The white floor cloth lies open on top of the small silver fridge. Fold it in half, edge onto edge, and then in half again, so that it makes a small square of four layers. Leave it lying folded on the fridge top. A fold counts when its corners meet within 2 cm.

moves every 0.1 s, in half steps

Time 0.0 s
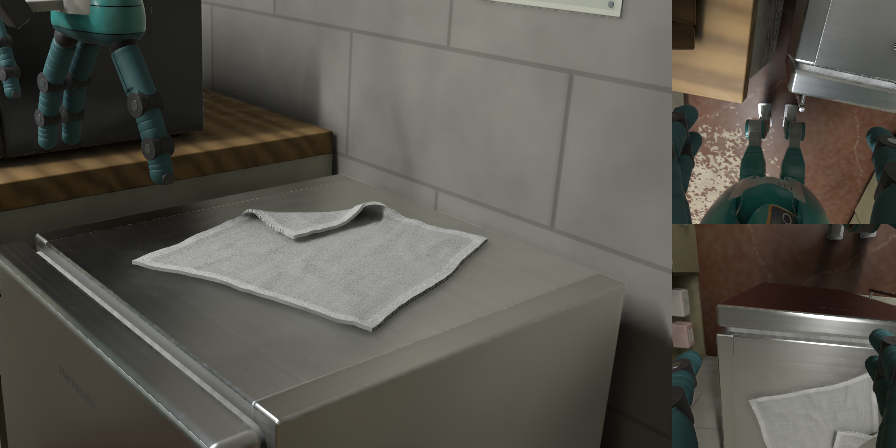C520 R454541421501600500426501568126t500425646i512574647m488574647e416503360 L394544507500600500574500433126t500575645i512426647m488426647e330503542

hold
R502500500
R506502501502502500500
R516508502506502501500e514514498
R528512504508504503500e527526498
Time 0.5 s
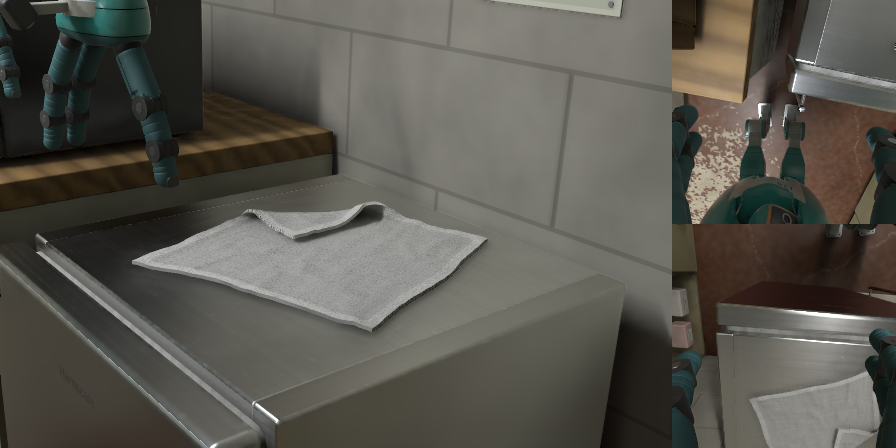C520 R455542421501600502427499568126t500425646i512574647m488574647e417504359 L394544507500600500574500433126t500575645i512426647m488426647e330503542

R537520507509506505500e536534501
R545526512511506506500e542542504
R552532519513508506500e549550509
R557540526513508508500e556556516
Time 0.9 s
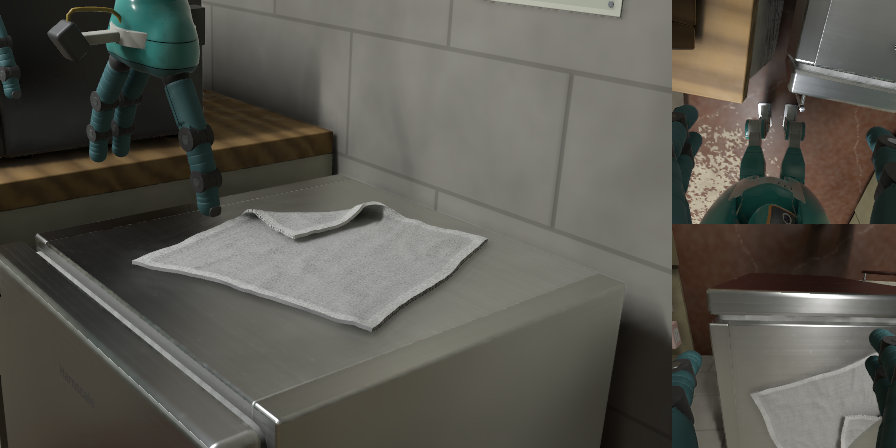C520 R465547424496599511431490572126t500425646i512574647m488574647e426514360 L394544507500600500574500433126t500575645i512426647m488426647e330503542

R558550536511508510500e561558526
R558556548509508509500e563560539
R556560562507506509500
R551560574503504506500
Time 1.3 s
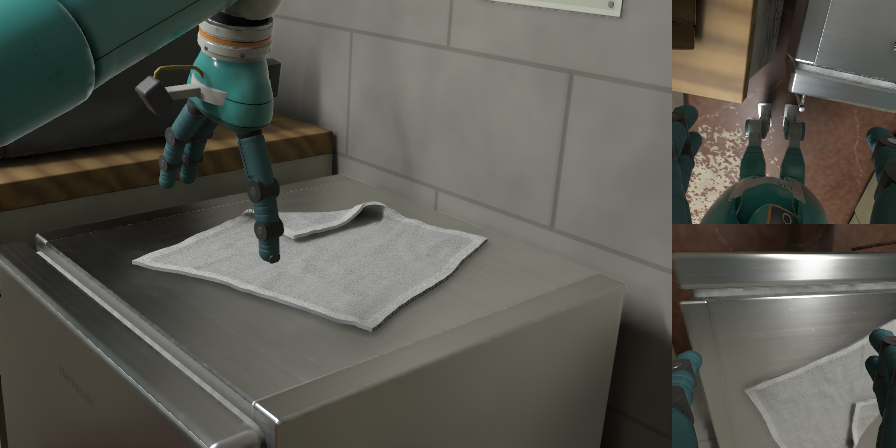C520 R477559434489598518436479574126t500425646i512574647m488574647e440527369 L394544507500600500574500433126t500575645i512426647m488426647e330503542

R541562582499502506500e554546576
R534558591497502504500e545538581
R525550598494500499500e540528592
R516548601492498497500e533526597
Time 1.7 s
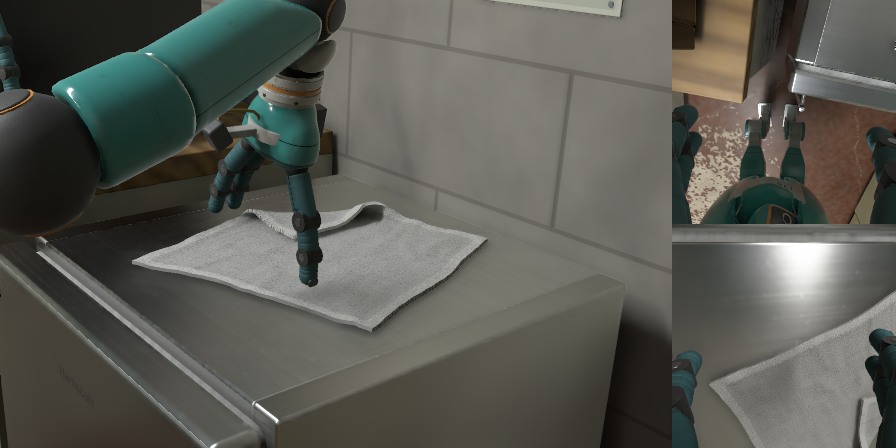C520 R485572454486598516438479575126t500425646i512574647m488574647e451536387 L394544507500600500574500433126t500575645i512426647m488426647e330503542

R509538600491496495500e525518600
R503528595491496493500e514506593
R498520589489496490500e506498590
R495512580489498488500e501498583
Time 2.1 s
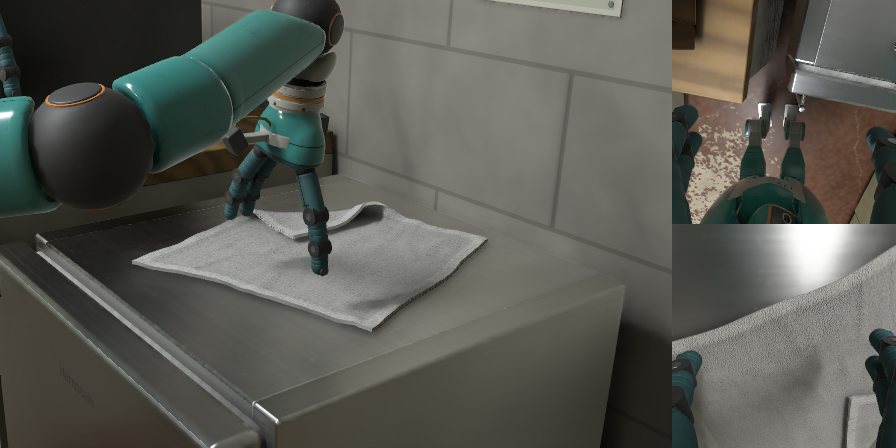C520 R487579474489599508435487575126t500425646i512574647m488574647e455538408 L394544507500600500574500433126t500575645i512426647m488426647e330503541

R494508570492498487500e497498568
R494504558493496489500e492492555
R494498544495498491500
R496498530495498491500
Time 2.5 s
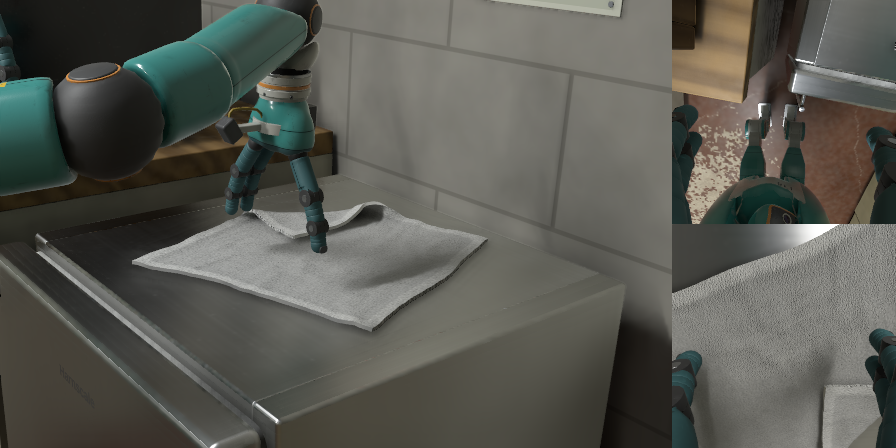C520 R486580486496600502433496574126t500425646i512574647m488574647e454537422 L394544507500600500574500433126t500575645i512426647m488426647e330503541

R498500518
hold
hold
hold
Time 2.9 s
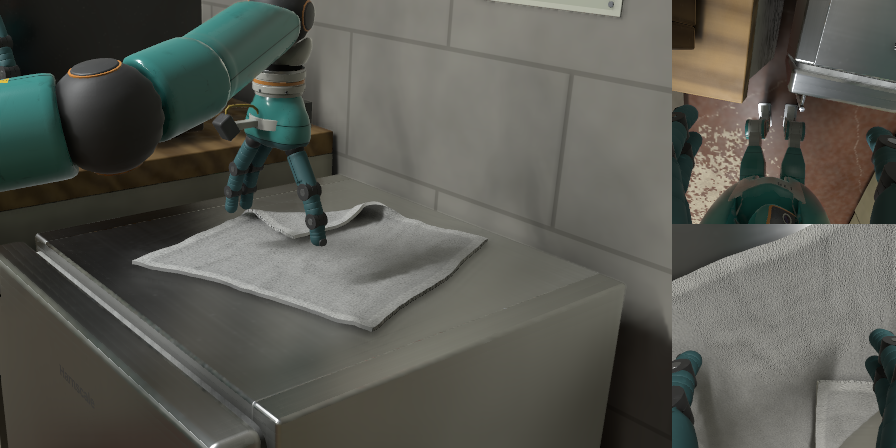C520 R485580490499600500432499574126t500425646i512574647m488574647e453537424 L394544507500600500574500433126t500575645i512426647m488426647e330503542

R502516502
R504536503
R504546503
R504546503
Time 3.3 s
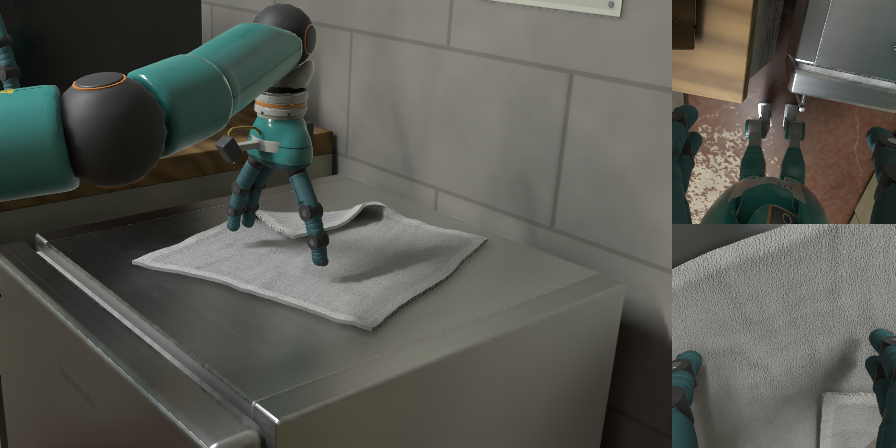C520 R486586490499600500432499574126t500425646i512574647m488574647e454540424 L394544507500600500574500433126t500575645i512426647m488426647e330503542

R502538500
R500528500
R500514500
hold
hold
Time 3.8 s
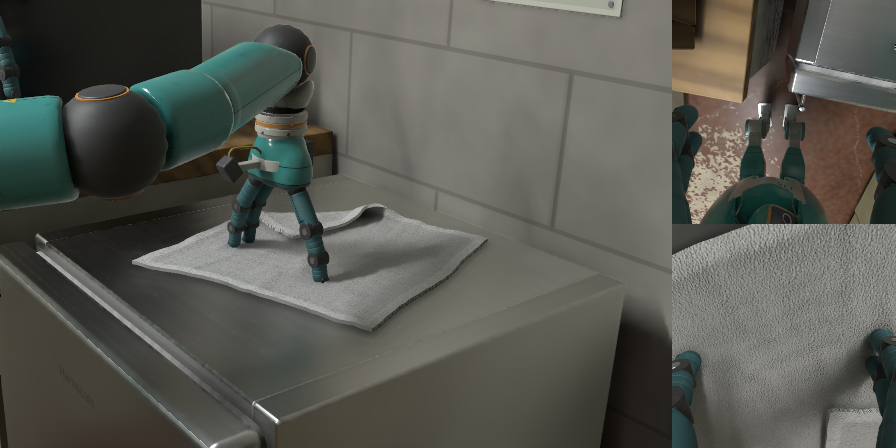C520 R486591490500600500432500574126t500425645i512574647m488574647e454542424 L394544507500600500574500433126t500575645i512426647m488426647e330503542

hold
R494504497500504500500
R491506495500508500500
R487506490500514500500
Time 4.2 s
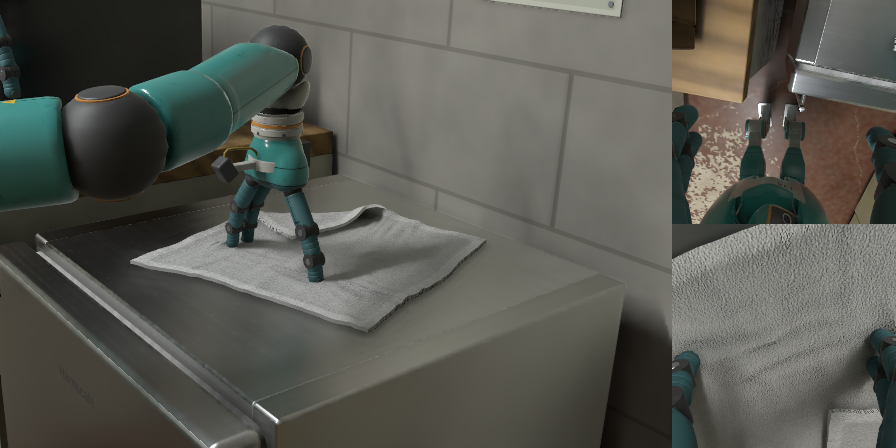C520 R485592490500600501435500576126t500424645i512574647m488574647e454542423 L394544507500600500574500433126t500575645i512426647m488426647e330503542

R482506487500518500500
R478506485500520502500
R476504485500520502500t500502501
R476504483500522502500
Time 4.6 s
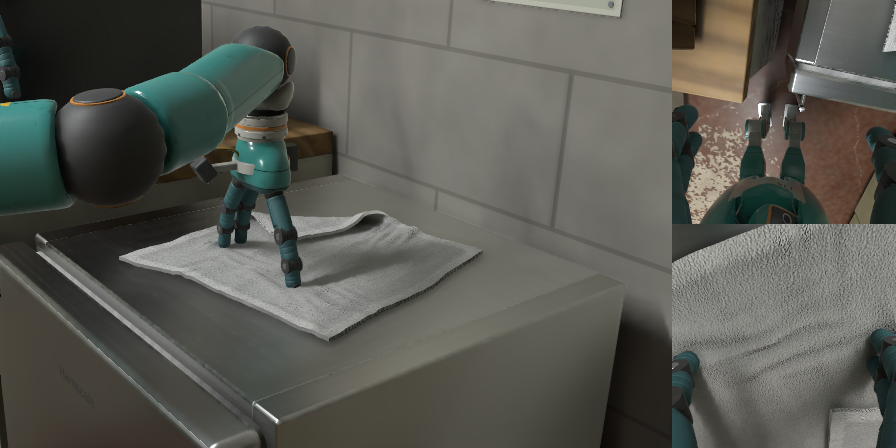C520 R481592487500600501445499584126t500424645i512574646m488574646e455542418 L394544507500600500574500433126t500575645i512426647m488426647e330503542

R476506483500522502500
R476506483500522502500
R476506485500522502500t500503501
R476506485500522502500
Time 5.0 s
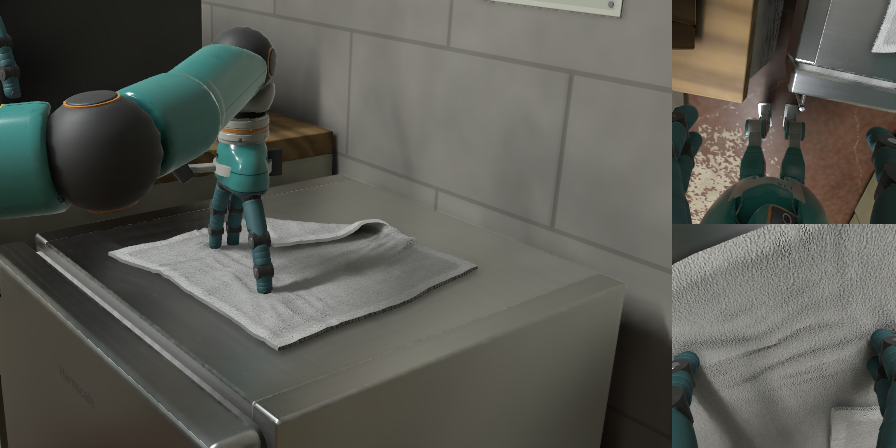C520 R476592484501600501461500592126t500424645i512574646m488575646e455541413 L394544507500600500574500433126t500575645i512426647m488426647e330503542

R476506485500522502500
R478506485500520502500t500503501
R482506487500518502500
R485506490500514502500
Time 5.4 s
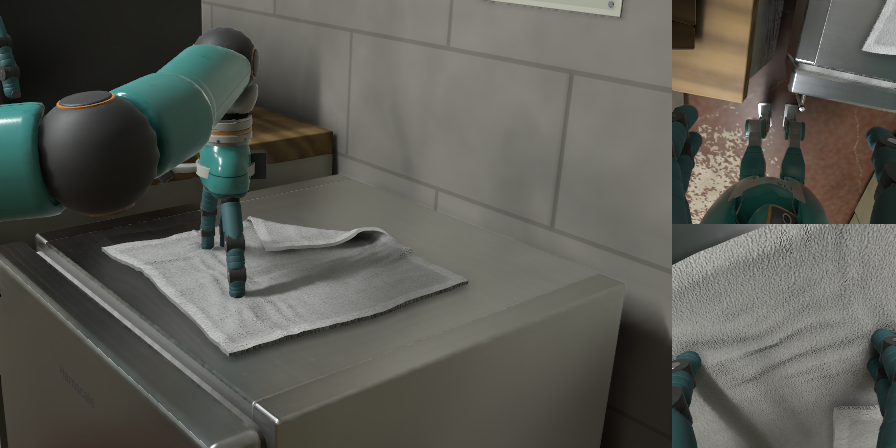C520 R471592481500600500474500597126t500425645i512575646m488575646e455540409 L394544507500600500574500433126t500575645i512426647m488426647e330503542

R491506491502510502500t500502501m500499500
R495506495i500499501m500498501
R496506497500502500500
Ri500498501
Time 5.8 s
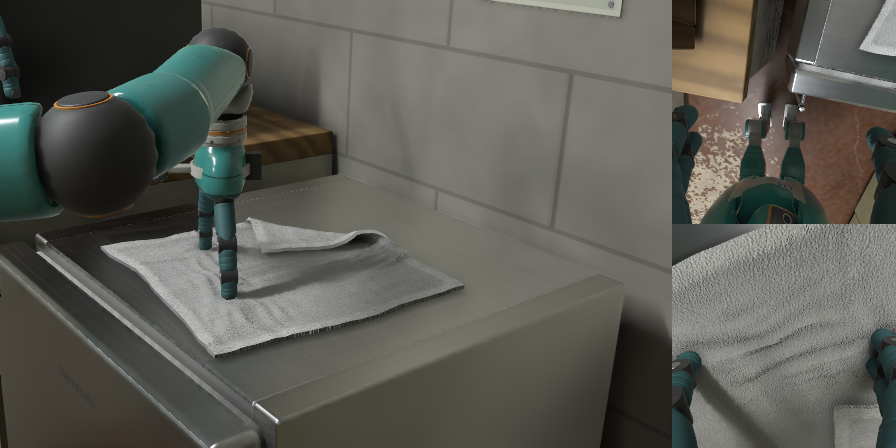C520 R470592480501600500477500597126t500425645i512575647m488574647e455540408 L394544507500600500574500433126t500575645i512426647m488426647e330503542

hold
R500504498t500501501
R500494500i500498500
R502482502500496502500t500505501i500495500m500495500
R509468509502486502500t500511500i500489500m500488500
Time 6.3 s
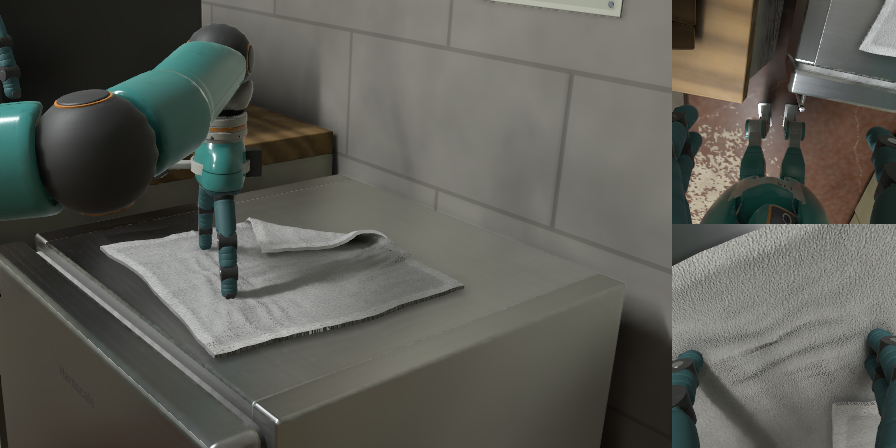C520 R470590481500600500476500597126t500427646i512572647m488572647e455540408 L394544507500600500574500433126t500575645i512426647m488426647e330503542

R514460518502478500500t500510499i500489499
R520462529500474498500t500508498i500490499m500490499
R525470536500472500500t500506499i500490499m500490499
R527478540500472500500t500506500i500488500m500489500
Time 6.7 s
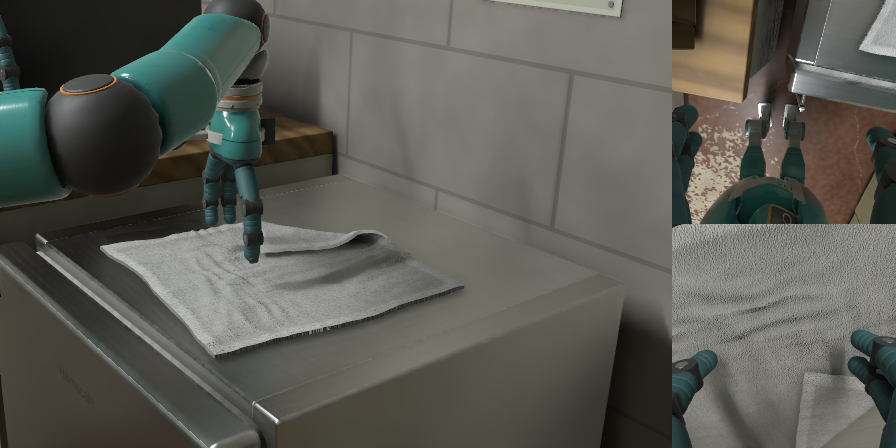C520 R475582486499600501458499591102t500439645i512558646m488558647e455538415 L394544507500600500574500433126t500575645i512426647m488426647e330503542

R529486542500474498500t500507500i500488500m500488500
R529492540500474498500t500507500i500487500m500488500
R527494538500476500500t500508500i500488500m500488500
R522496529500482500500t500508500i500488500m500488500
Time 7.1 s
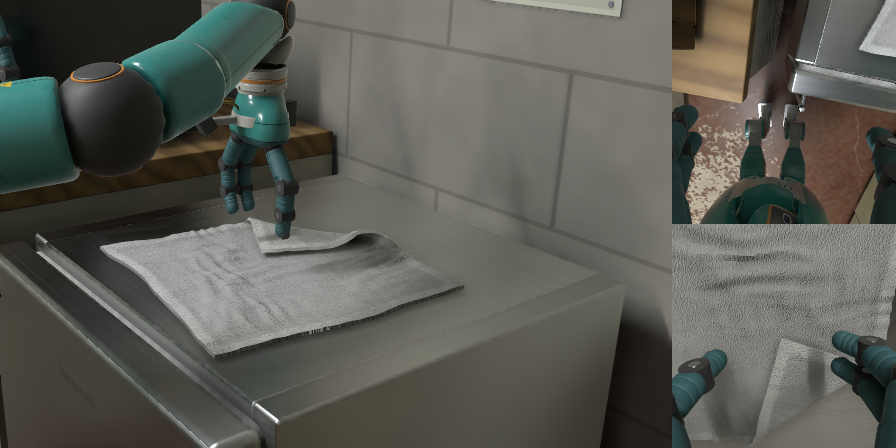C520 R481580495499600501441499581079t500447646i512543646m488544647e453538428 L394544507500600500574500433126t500575645i512426647m488426647e330503542

R515500520500488498500t500509500i500494500m500489500
R507500509502494498500t500509500i500495500m500495500
R502500502t500509500i500496500m500496500
R500500500500500500500t500509500i500496500
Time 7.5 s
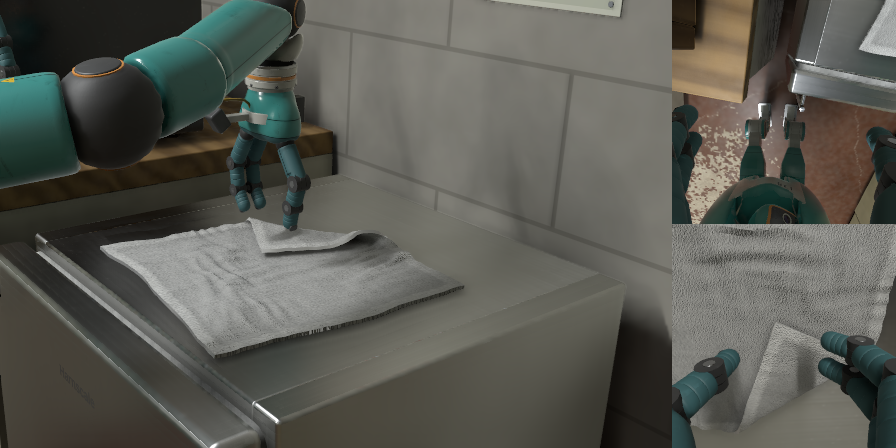C520 R483580497499600502437498577063t500456646i512536647m488535647e452538431 L394544507500600500574500433126t500575645i512426647m488426647e330503542

Rt500505499i500495499m500494499
Rt500518497i500485497m500485497
R500504500t500501500i500499500m500499500
R504516503t500501501i500503501m500504501
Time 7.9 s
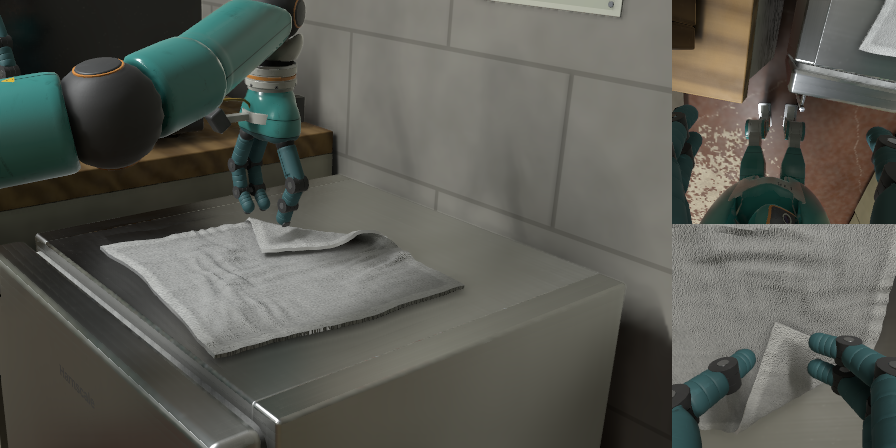C520 R483580498499600501437498577038t500470644i512526645m488525645e452538431 L394544507500600500574500433126t500575645i512426647m488426647e330503542

R505532505
R505542507
R503542505
R500534502
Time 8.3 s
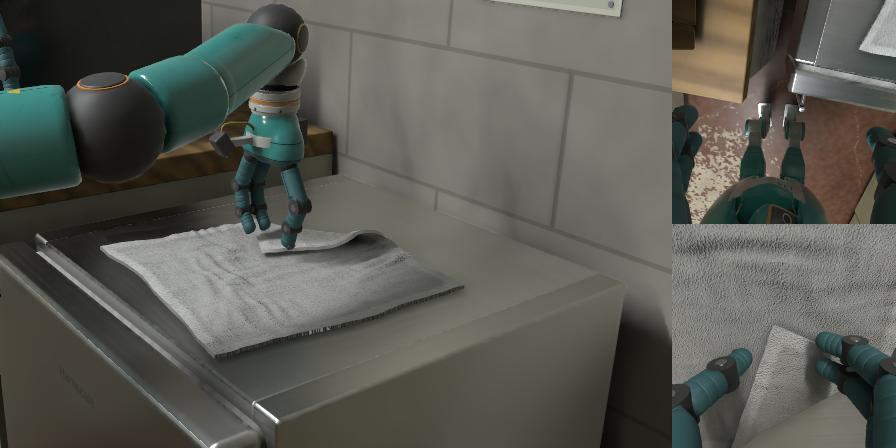C520 R484588499499600501437499578049t500466646i512532647m488532647e452542432 L394544507500600500574500433126t500575645i512426647m488426647e330503542

R500524500e501504492
R500514500
hold
hold
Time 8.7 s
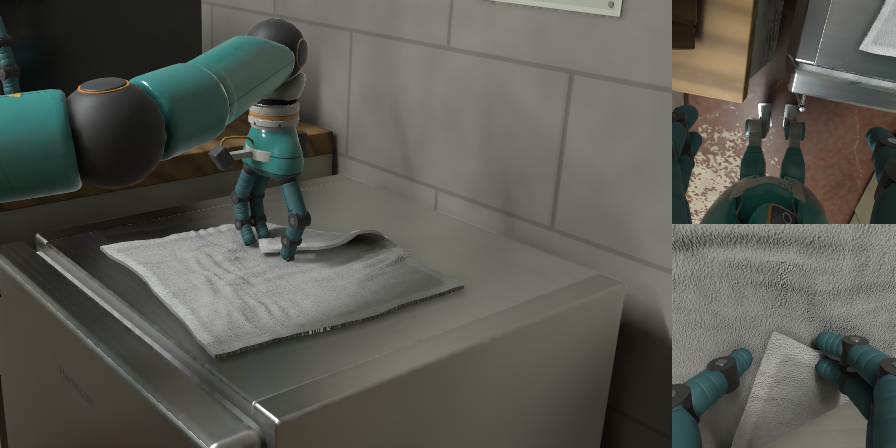C520 R484591499499600502437498578049t500466646i512533647m488533647e452542431 L394544507500600500574500433126t500575645i512426647m488426647e330503541

hold
Rt500505500i500495500m500495500
hold
Rt500506500i500495500
Rt500506500i500495500m500495500
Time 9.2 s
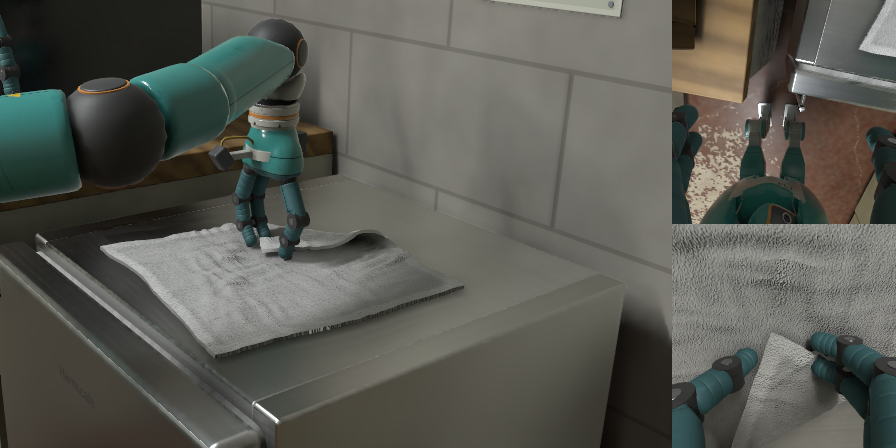C520 R484591499499600502437498578040t500471646i512528647m488529647e452542431 L394544507500600500574500433126t500575645i512426647m488426647e330503541

Rt500506500i500495500m500495500
Rt500506500i500495500m500495500
Rt500506500i500495500m500495500
Rt500506499i500495500m500495500
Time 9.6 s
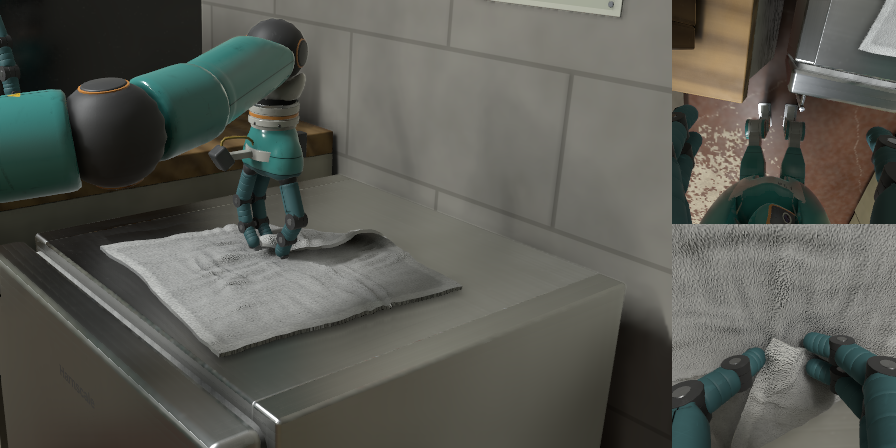C520 R484591499499600502437498577028t500478646i512522647m488524646e452542431 L394544507500600500574500433126t500575645i512426647m488426647e330503541

Rt500506499i500495500m500495500
Rt500506500i500495500m500496500
Ri500495500m500496500
Rt500505500i500495500m500496500
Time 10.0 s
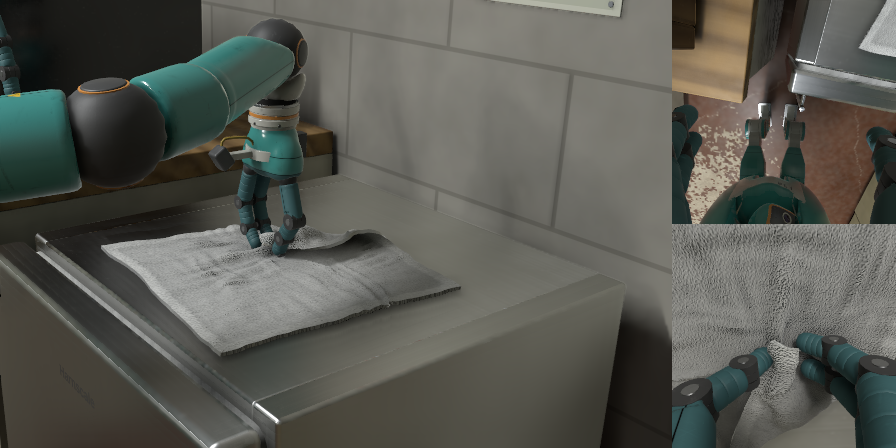C520 R484591499499600502437498577018t500484646i512517647m488520646e452542431 L394544507500600500574500433126t500575645i512426647m488426647e330503541

Rt500506500i500495500m500496500
Rt500506500i500495500m500496501
Rt500506500i500495500m500496500
Rt500506500i500494500m500495500
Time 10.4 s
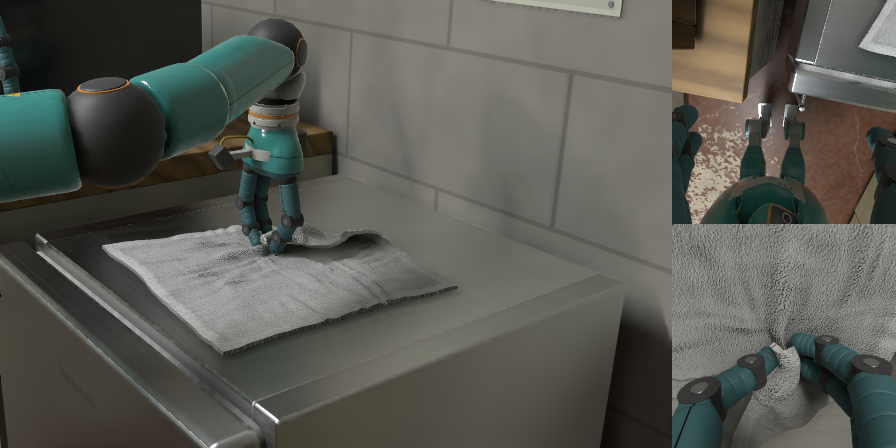C520 R483591499499600502437498577009t500489646i512512647m488518647e452542431 L394544507500600500574500433126t500575645i512426647m488426647e330503541

Rt500506500i500494500m500494500
Rt500507499i500494499
Rt500508499i500493499m500494500
Rt500503499i500492499m500493500
Rt500509496i500493497m500494498
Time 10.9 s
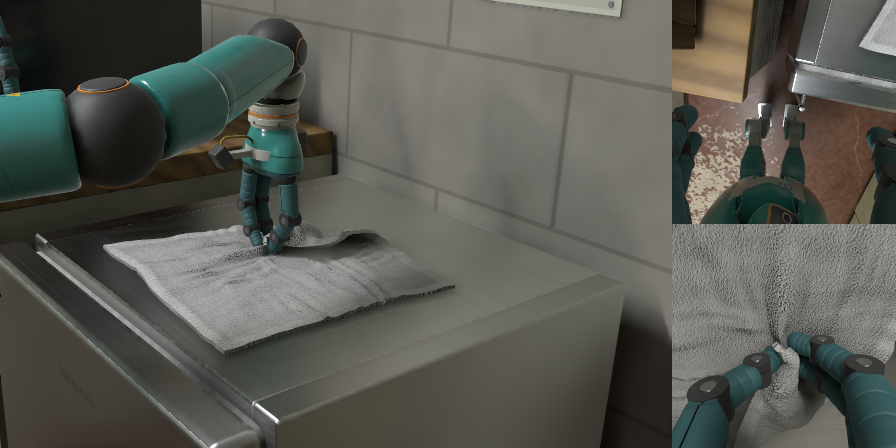C520 R483591499499600502437498577004t500491648i512510649m488514648e452542431 L394544507500600500574500433126t500575645i512426647m488426647e330503541

Rt500522489i500483492m500484493
Rt500532480i500475486m500476488
Rt500534477i500472485m500474487
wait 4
R502484500500500498500
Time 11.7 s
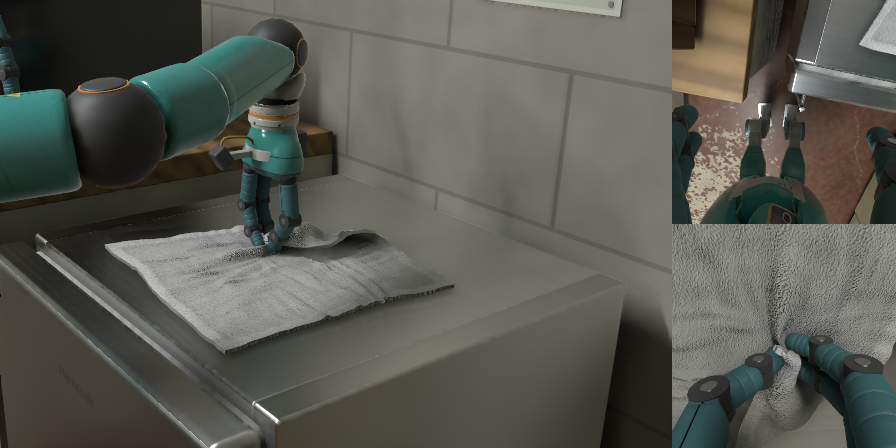C520 R484591499499600502437498577000t500494646i512509648m488512647e452542431 L394544507500600500574500433126t500575645i512426647m488426647e330503541

R502466502503500496500
R503448510503500494500
R505438519503500494500
R510438532503500494500
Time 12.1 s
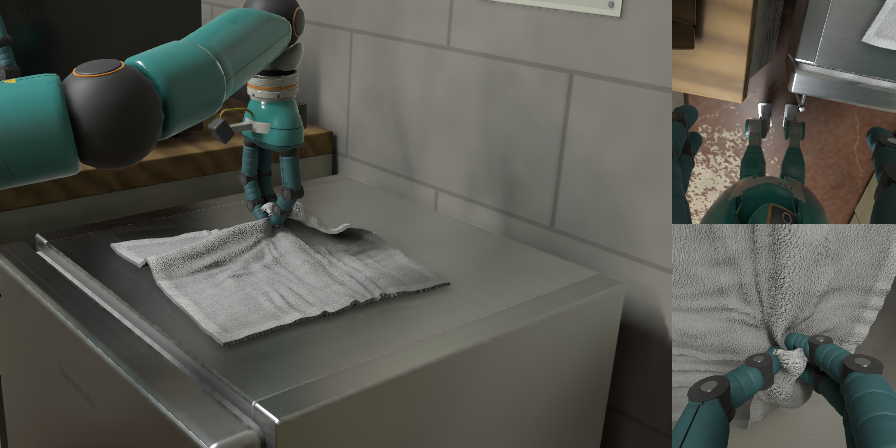C520 R484581501503600504437499577000t500494646i512509648m488512646e451537433 L394544507500600500574500433126t500575645i512426647m488426647e330503541

R513448538503500494500
R511460536503500494500
R510474528503500494500
R506488515
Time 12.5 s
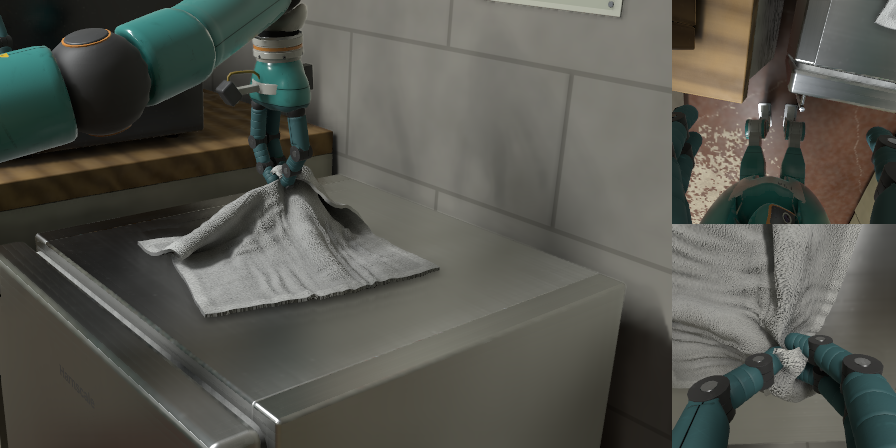C520 R487572508506600506437500577000t500494646i512509648m488512646e447533443 L394544507500600500574500433126t500575645i512426647m488426647e330503541

R501496506
hold
hold
hold
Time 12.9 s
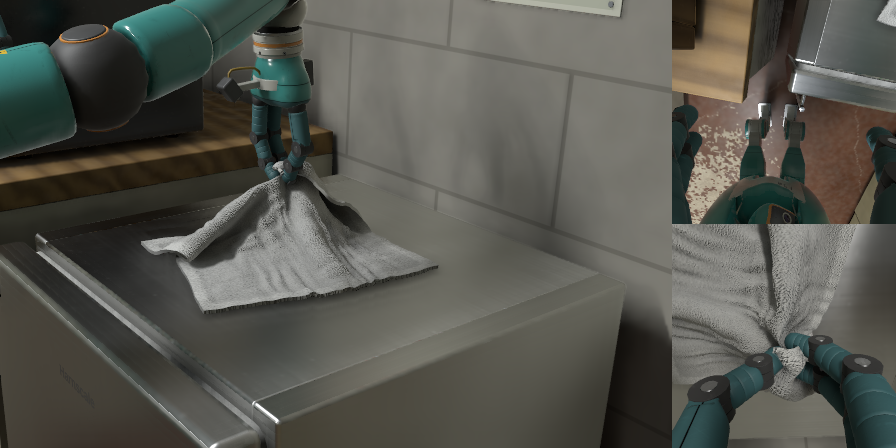C520 R487571509507600506437500577000t500494646i512509648m488512646e446533444 L394544507500600500574500433126t500575645i512426647m488426647e330503541

R502508498
R503518496500502502500
R503528494497504504500
R503534492497504504500
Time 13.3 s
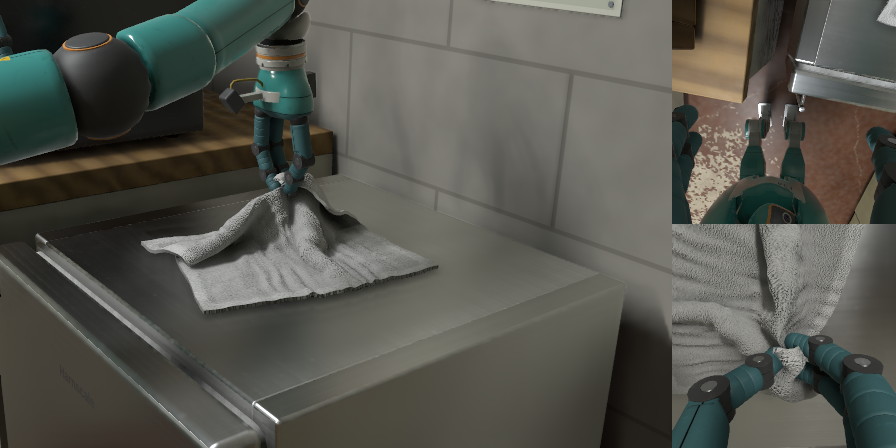C520 R488576508505600505438500578000t500494646i512509648m488512646e447534443 L394544507500600500574500433126t500575645i512426647m488426647e330503541

R503536490497504504500
R506536489497506504500
R506536489497506504500
R506536487495504503500
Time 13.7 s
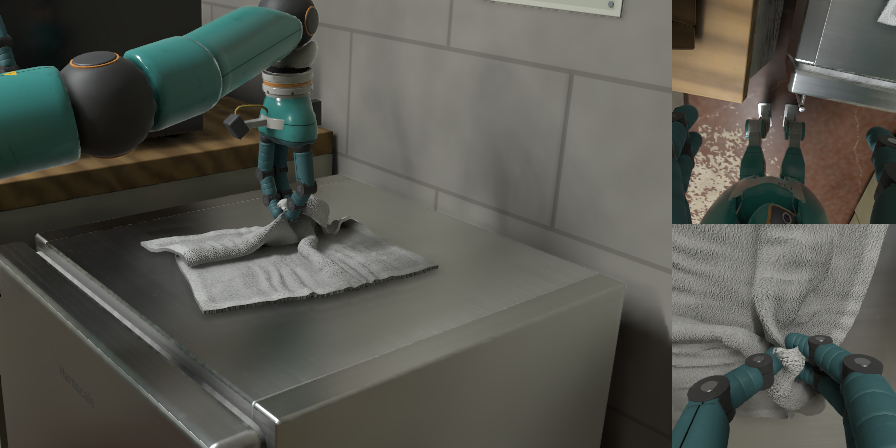C520 R488583506503600503441499581000t500494646i512509648m488512646e448538442 L394544507500600500574500433126t500575645i512426647m488426647e330503541

R506532485495504503500
R506528483497504504500
R504520484
R504514488500502502500
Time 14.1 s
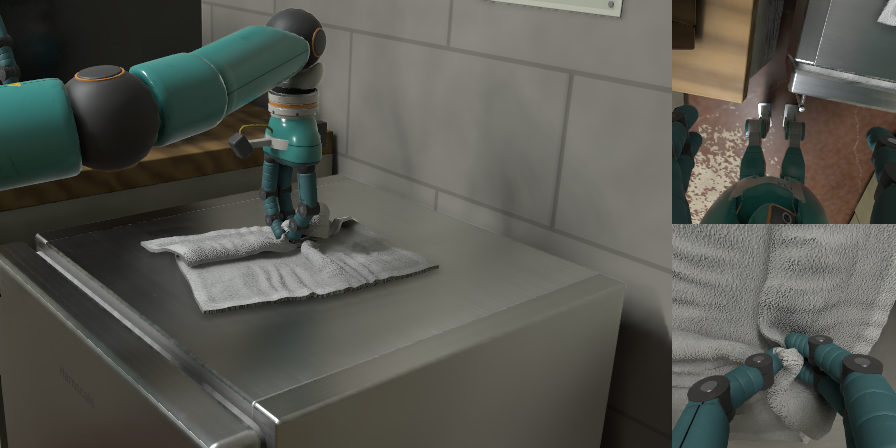C520 R490588502501600501443500582000t500494646i512509647m488512646e449541440 L394544507500600500574500433126t500575645i512426647m488426647e330503541

hold
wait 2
Rt500528482i500477488m500479490
Rt500509493i500493495m500493496
Rt500486499i500512499m500510500
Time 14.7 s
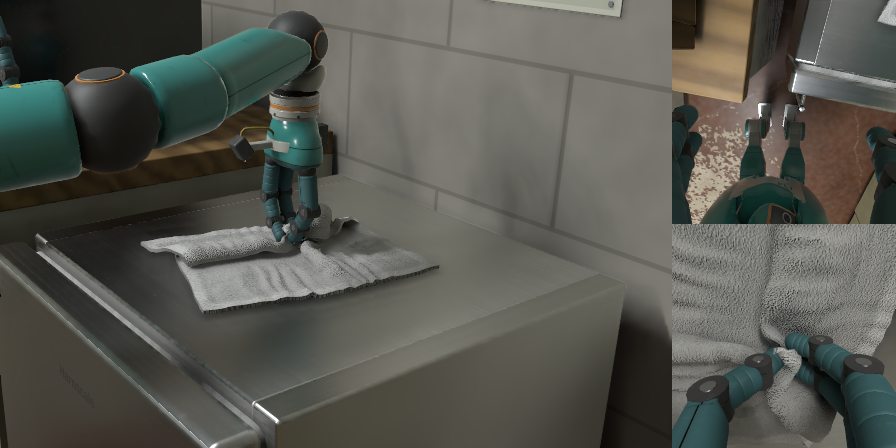C520 R490589502500600501443499582000t500493645i512509647m488512646e450541439 L394544507500600500574500433126t500575645i512426647m488426647e330503541

Rt500477499i500519499m500516500
R502504498498500500500t500475500i500522500m500518501
R500502500t500484500i500517500m500516501
Rt500495500i500506500m500511500
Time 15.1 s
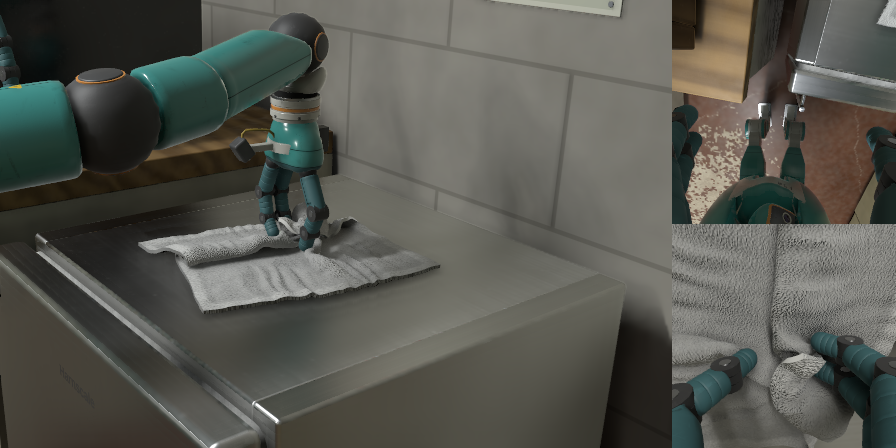C520 R490589502500600500443500582043t500469645i512530646m488529646e449541440 L394544507500600500574500433126t500575645i512426647m488426647e330503541

Ri500500501m500508500
Rt500504500i500496500m500497500
Rt500512497i500490498m500487498
Rt500519494i500485496m500480496
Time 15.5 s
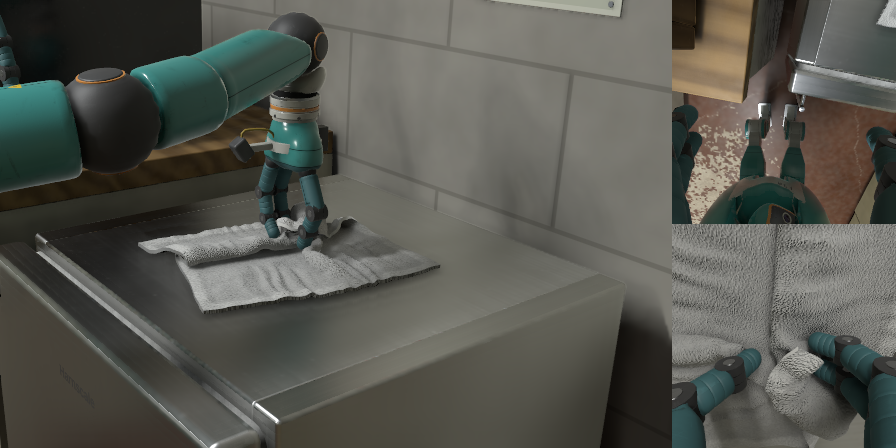C520 R490589502500600500443500582032t500476644i512524646m488526646e449541440 L394544507500600500574500433126t500575645i512426647m488426647e330503541

Rt500517494i500487496m500483496
Rt500491503i500506502m500506502
Rm500513504
hold
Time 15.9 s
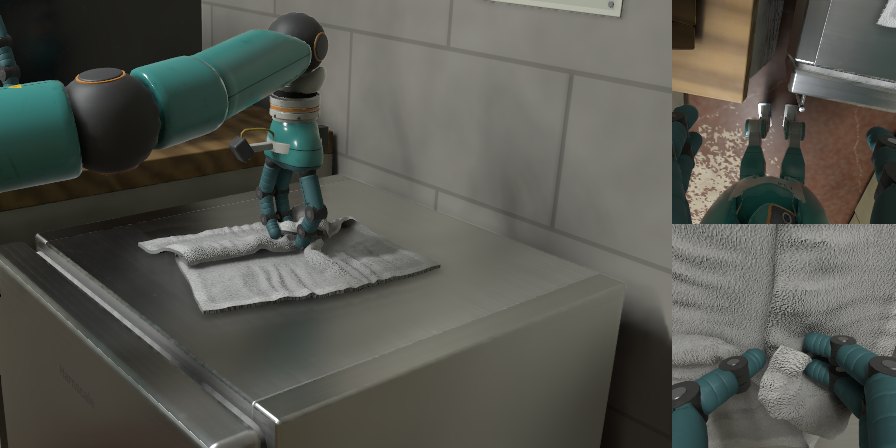C520 R490589502500600500443500582034t500474645i512525646m488526646e449541440 L394544507500600500574500433126t500575645i512426647m488426647e330503541

Rm500505501
hold
hold
R506488503t500496500i500504500m500504500
R507476505
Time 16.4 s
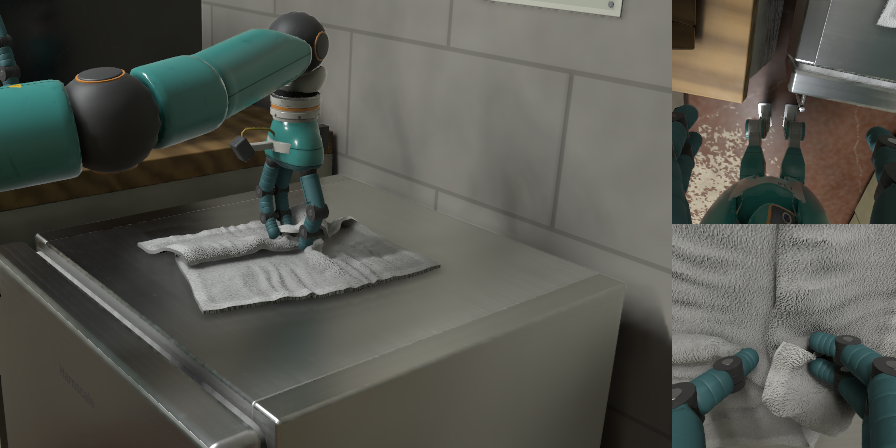C520 R490588502500600500443500582041t500471646i512528647m488529647e449541441 L394544507500600500574500433126t500575645i512426647m488426647e330503541

R505482505t500497500i500503500m500503500
R502494502m500501500
R500500500
hold
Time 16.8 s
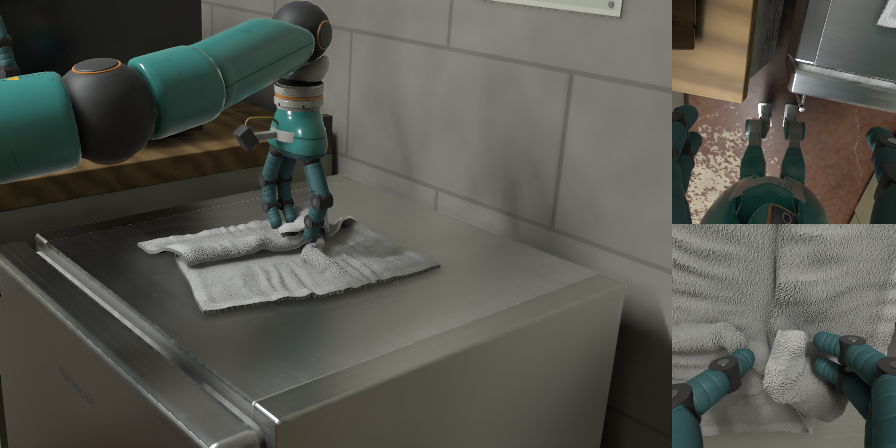C520 R491586502500600500443500582046t500468646i512531647m488531647e448540443 L394544507500600500574500433126t500575645i512426647m488426647e330503541

Rt500505500i500495500m500495500
hold
Rt500505500i500495500m500495500
Rt500506500i500495500m500494500
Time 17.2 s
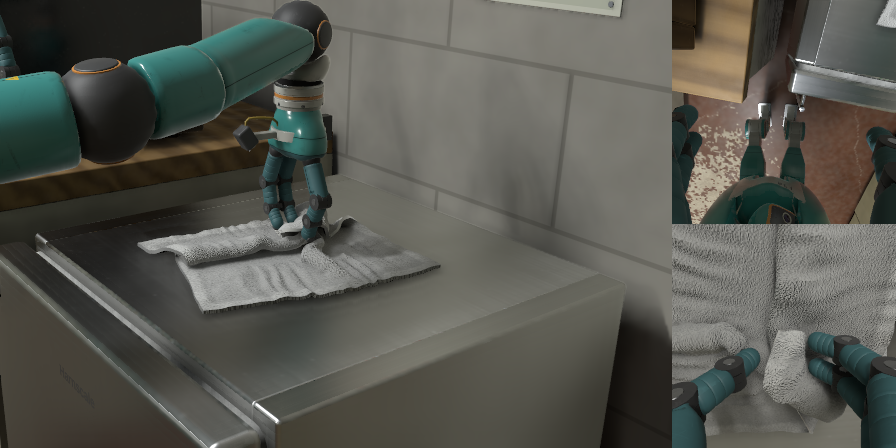C520 R491586502500600500443500582036t500473646i512526647m488527647e448540443 L394544507500600500574500433126t500575645i512426647m488426647e330503541

Rt500505500i500495500m500495500
Rt500505500i500495500m500494500
Rt500505500i500495500m500494500
Rt500505500i500495500m500494500
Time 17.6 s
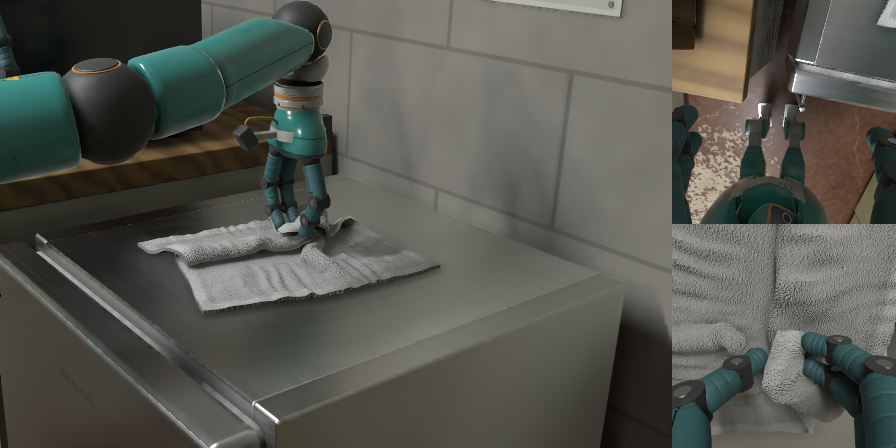C520 R491586502500600500443500582024t500479646i512520647m488520647e448540442 L394544507500600500574500433126t500575645i512426647m488426647e330503541

Rt500505500i500495500m500494500
Rt500505500i500495500m500494500
Rt500505500i500495500m500494500
Rt500505500i500495500m500494500
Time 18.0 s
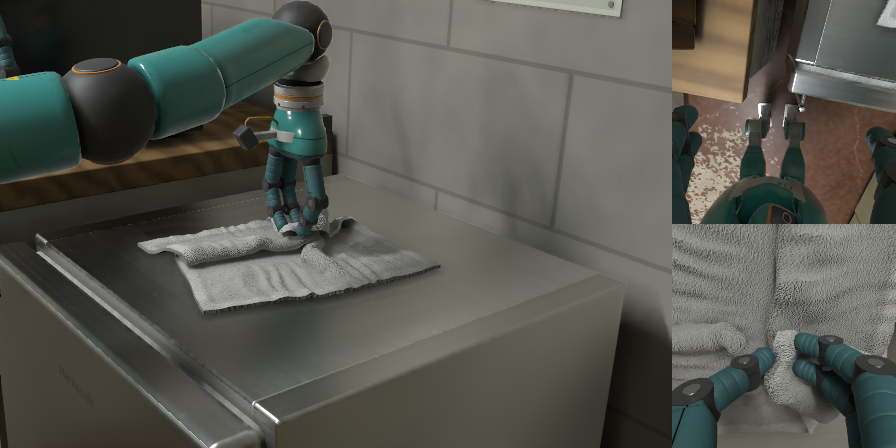C520 R491586502500600500443500582012t500485646i512515647m488513647e448540442 L394544507500600500574500433126t500575645i512426647m488426647e330503541

Rt500505500i500494500m500494500
Rt500505500i500494500m500494500
Rt500505500i500494500m500494500
Rt500506500i500494500m500493500
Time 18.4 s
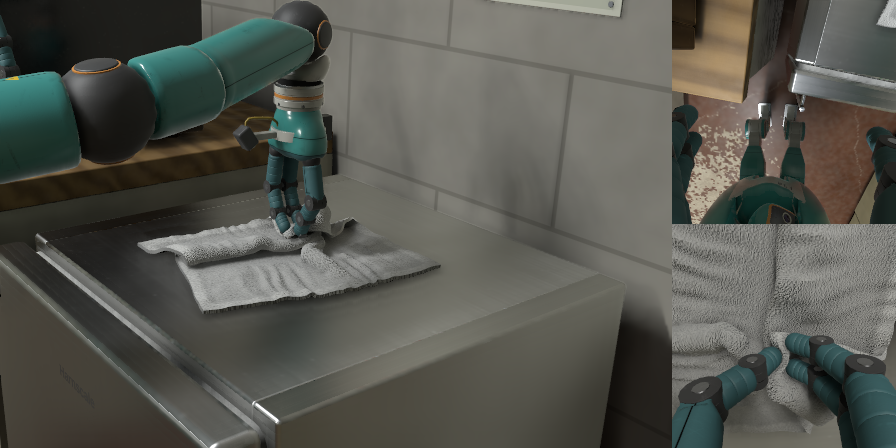C520 R491586502500600500443500582001t500490646i512509647m488508648e448540442 L394544507500600500574500433126t500575645i512426647m488426647e330503541

Rt500506499i500494499m500493499
Rt500507499i500493499m500492498
Rt500503499i500493499m500495498
Rt500514493i500490495m500487494
Rt500526485i500481489m500477488
Rt500534477i500474484m500471483
Rt500533478i500475485
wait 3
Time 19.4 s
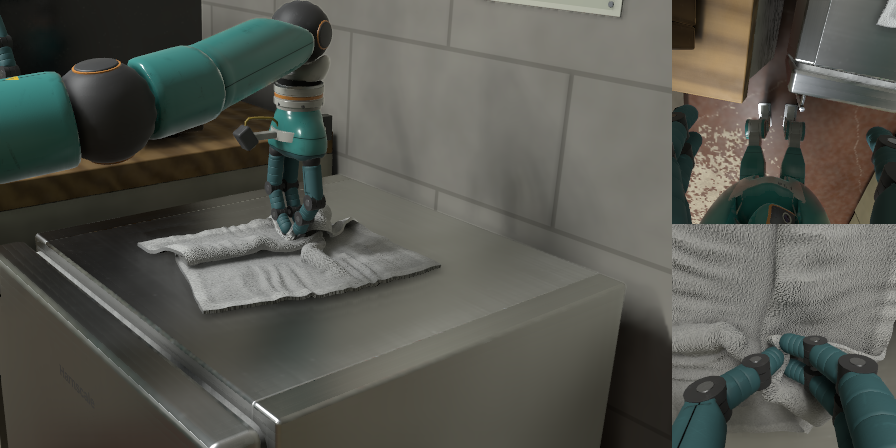C520 R491586502500600500443500582000t500492646i512505647m488506648e448540442 L394544507500600500574500433126t500575645i512426647m488426647e330503541

R502490502
R503480506501498496500
R503470510503488492500
R505462511504474488500
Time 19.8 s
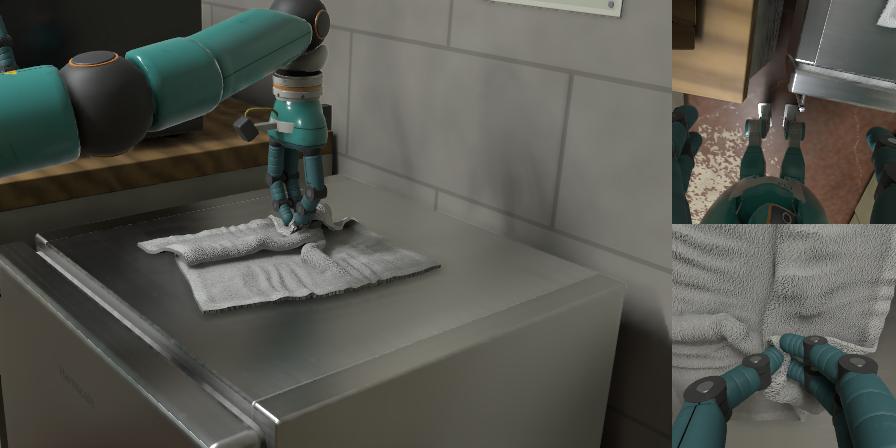C520 R491583503502600501442501581000t500492646i512505647m488506648e447538443 L394544507500600500574500433126t500575645i512426647m488426647e330503541

R511456510504466484500
R515456510504462482500
R519456509505460480500
R525458507505460480500
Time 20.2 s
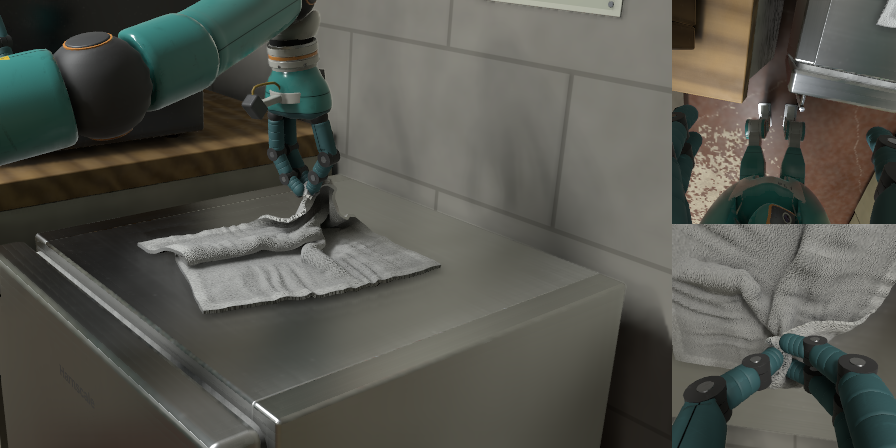C520 R494574506513599506423506564000t500492646i512505647m488505648e448533441 L394544507500600500574500433126t500575645i512426647m488426647e330503541

R530462504505462480500
R532468500505462480500
R534474499504464482500
R533478498504468484500t500532479
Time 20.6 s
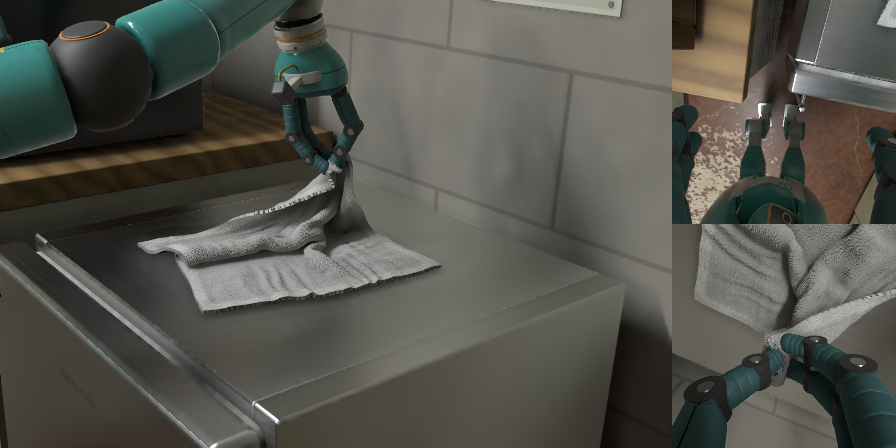C520 R502565506525596516409518537000t500492646i512505647m488505648e448531437 L394544507500600500574500433126t500575645i512426647m488426647e330503541

R527486498504476488500
R519492496503484490500
R510496497503492494500
hold
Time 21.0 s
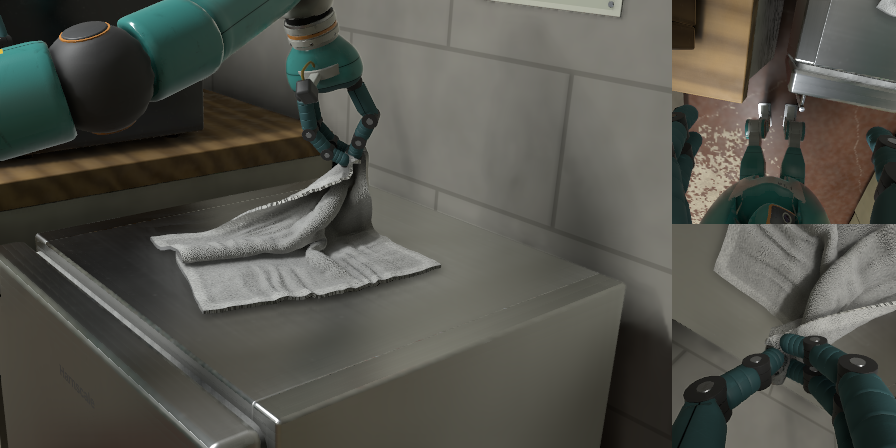C520 R506563506530593521406524525000t500492646i512505647m488505648e449531434 L394544507500600500574500433126t500575645i512426647m488426647e330503541

hold
hold
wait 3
R508504497496492497500
R521508495495484493500
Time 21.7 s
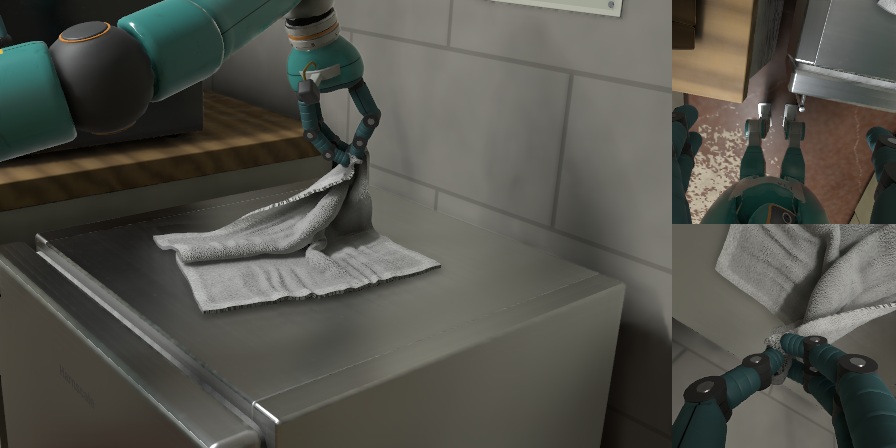C520 R507563506530593521406525522000t500492646i512505647m488505648e449531434 L394544507500600500574500433126t500575645i512426647m488426647e330503541

R531514492491478489500
R538518491490472485500
R542524488488468482500
R544528486488464482500
